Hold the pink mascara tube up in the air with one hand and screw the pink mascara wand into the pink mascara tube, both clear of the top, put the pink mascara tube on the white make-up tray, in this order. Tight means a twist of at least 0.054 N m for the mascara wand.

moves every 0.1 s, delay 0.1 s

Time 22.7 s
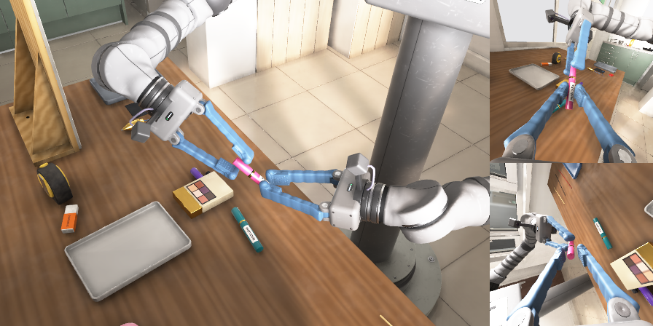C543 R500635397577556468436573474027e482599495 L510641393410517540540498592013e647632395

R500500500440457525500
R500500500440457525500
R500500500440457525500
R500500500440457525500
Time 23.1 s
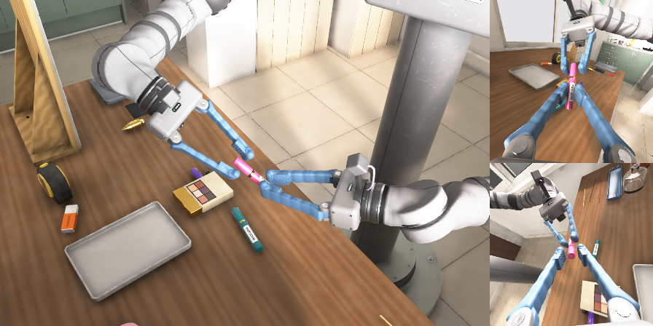C543 R500635397577555468451519415027e482598495 L510641393410517540540498592013e647632395

R500500500440456525500
R499500500440456525500
R499499500440456525500
R500500500440457525500
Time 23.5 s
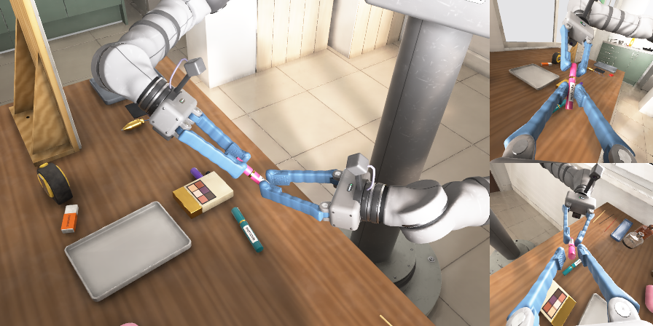C543 R500635397577555468498452412027e481597495 L510641393410517540540498592013e647632395

R500500500440457525500
R500500500440457525500
R500500500440457525500
R500500500439457525500
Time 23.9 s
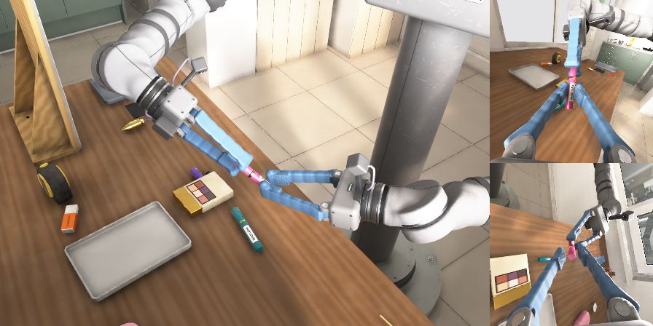C543 R500635397577556468547418468027e481597496 L510641393410517540540498592013e647632395

R500500500439456525500e501502501
R500500500440456525500
R500500500440456525500
R500500499442458525500
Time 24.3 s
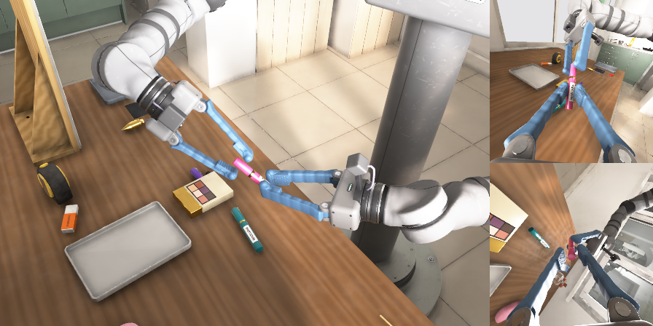C543 R500635397577556468564438546027e481597496 L510641393410517540540498592013e647632395

R500500500449463521500
R500500500459471517500
R500500500473481511500
hold
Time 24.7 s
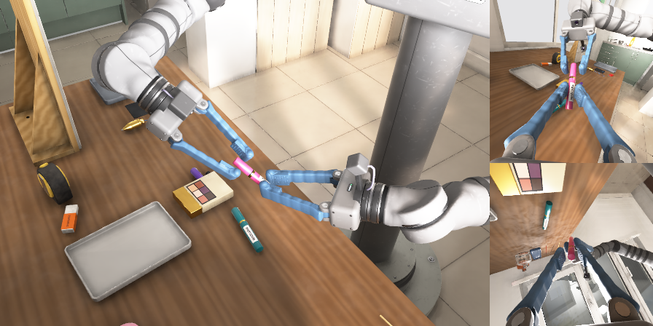C543 R500635397576556467549483586027e481597496 L510641393410517540540498591013e647632395

hold
hold
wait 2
R500500500500500500483
hold
